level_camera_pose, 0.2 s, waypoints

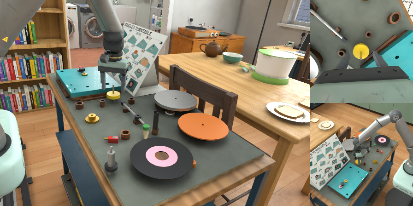R -140 374 869, 0 100 0, -99 0 13, 71. Base. Camera 1249, 4 44 90, 100 -8 0
R465593467500600500401500513071 B500500500

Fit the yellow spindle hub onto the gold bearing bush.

R465599467500600500401500513071
